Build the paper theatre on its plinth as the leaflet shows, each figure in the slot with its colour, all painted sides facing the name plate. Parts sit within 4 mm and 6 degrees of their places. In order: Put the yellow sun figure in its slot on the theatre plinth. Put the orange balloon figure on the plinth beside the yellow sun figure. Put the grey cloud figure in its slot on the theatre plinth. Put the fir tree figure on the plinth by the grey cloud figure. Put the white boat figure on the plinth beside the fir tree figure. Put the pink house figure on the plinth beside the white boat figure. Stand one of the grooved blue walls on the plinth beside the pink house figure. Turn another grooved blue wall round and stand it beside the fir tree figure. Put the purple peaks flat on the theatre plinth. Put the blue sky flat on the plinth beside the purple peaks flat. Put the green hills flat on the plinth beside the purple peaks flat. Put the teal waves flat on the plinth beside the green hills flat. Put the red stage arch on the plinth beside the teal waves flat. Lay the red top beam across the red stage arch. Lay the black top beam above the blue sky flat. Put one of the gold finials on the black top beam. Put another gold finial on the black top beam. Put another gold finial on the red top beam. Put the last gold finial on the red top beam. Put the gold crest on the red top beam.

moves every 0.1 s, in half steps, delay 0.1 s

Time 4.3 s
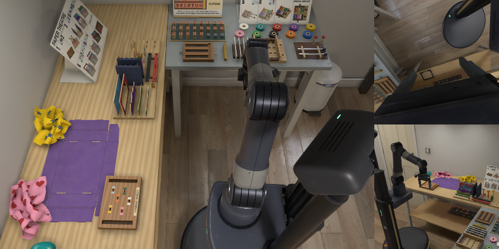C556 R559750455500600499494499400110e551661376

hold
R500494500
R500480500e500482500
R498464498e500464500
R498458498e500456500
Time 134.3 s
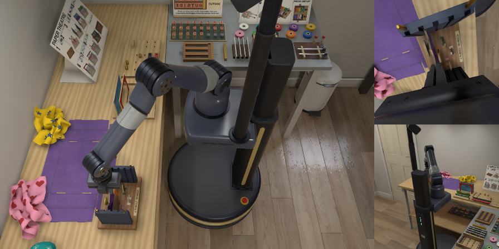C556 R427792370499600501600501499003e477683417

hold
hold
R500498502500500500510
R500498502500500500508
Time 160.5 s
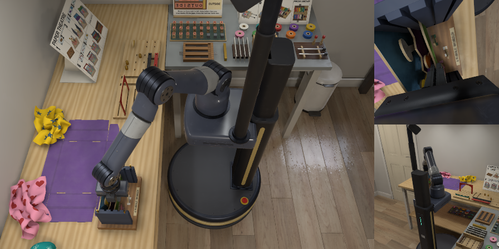C556 R433803366499600501600501498003e477688412

R500504502
hold
hold
R500498502500500500510
R502498502500500500508
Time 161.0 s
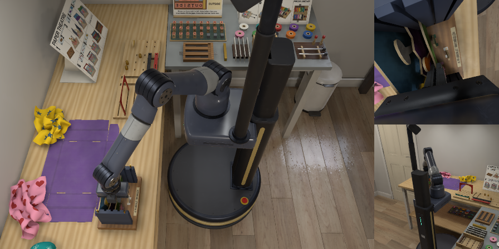C556 R433805366499600501600501498003e476689412

R502498502
hold
hold
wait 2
R500482502
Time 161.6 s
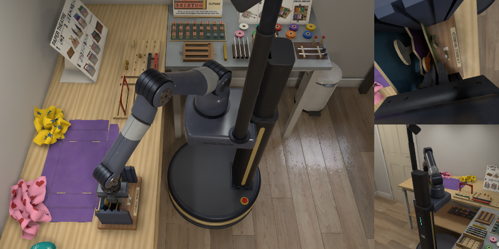C556 R433805366499600501600501498011e476689412

R500462502
R502432502
R505412508500500500505
R507402529
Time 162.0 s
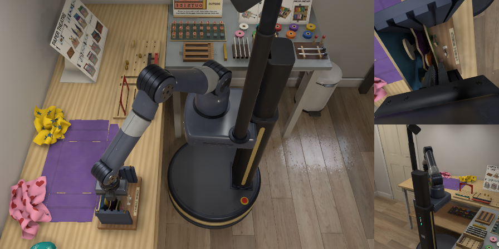C556 R433797366499600501600501498011e478685414

R508412557
R511436587
R516464611
R517484625
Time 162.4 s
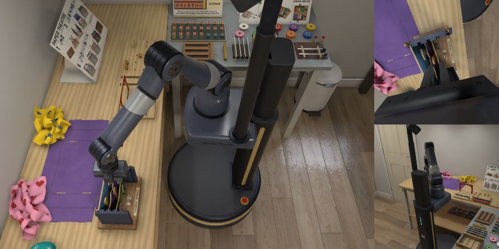C556 R434779378498600500600502498016e485671426

R518498627
R520508627
R520512627
R517516625500500498500
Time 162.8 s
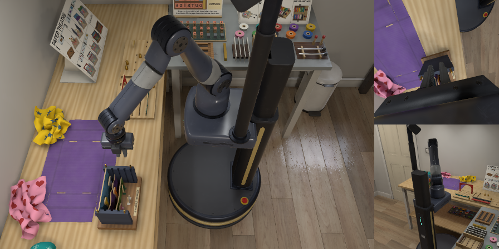C556 R438778405499600500600501498016e489661441

R518522627
R517526625
R517528623
R515530625
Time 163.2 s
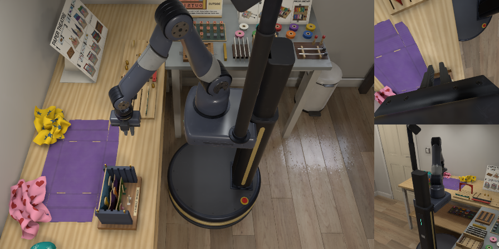C556 R442783432500600499600500498016e491658453

R515532625502498500500
R517536623
R517538619
R515542621
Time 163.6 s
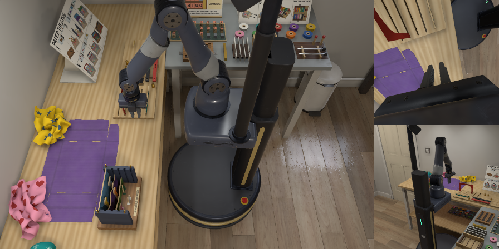C556 R446790459500600499600500499016e488658464

R515544619
R515546619
R514548615502500500500
R513550603
